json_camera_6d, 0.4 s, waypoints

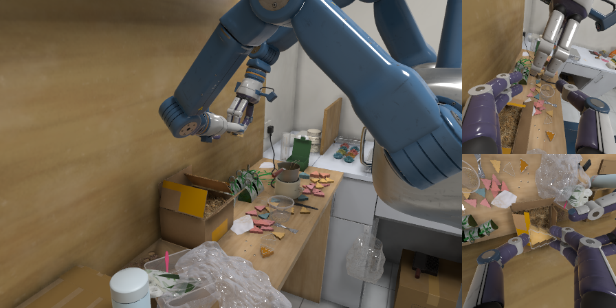R 18 -70 1000, -32 95 7, -43 -7 -90, 30, tips 0 -23 145, 12 24 147, -12 24 147. L -9 -61 949, 43 8 90, 90 -2 -43, 53, tips 0 36 145, 12 -34 146, -12 -34 146. Camera 607, 1 -94 -34
{"right": {"position": [0.018, -0.070, 1.000], "rotation": [0.846, 0.317, -0.429, -0.429, -0.074, -0.900], "gripper": 0.030, "thumb": [0.000, -0.023, 0.145], "index": [0.012, 0.024, 0.147], "middle": [-0.012, 0.024, 0.147]}, "left": {"position": [-0.009, -0.061, 0.949], "rotation": [0.013, -0.997, 0.081, 0.905, -0.023, -0.426], "gripper": 0.053, "thumb": [0.000, 0.036, 0.145], "index": [0.012, -0.034, 0.146], "middle": [-0.012, -0.034, 0.146]}}

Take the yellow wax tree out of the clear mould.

{"right": {"position": [0.018, -0.070, 1.001], "rotation": [0.846, 0.317, -0.430, -0.429, -0.075, -0.900], "gripper": 0.015, "thumb": [0.000, -0.017, 0.143], "index": [0.012, 0.020, 0.146], "middle": [-0.012, 0.019, 0.146]}, "left": {"position": [0.011, -0.056, 0.997], "rotation": [0.013, -0.997, 0.081, 0.904, -0.023, -0.426], "gripper": 0.053, "thumb": [0.000, 0.036, 0.145], "index": [0.012, -0.035, 0.146], "middle": [-0.012, -0.035, 0.146]}}
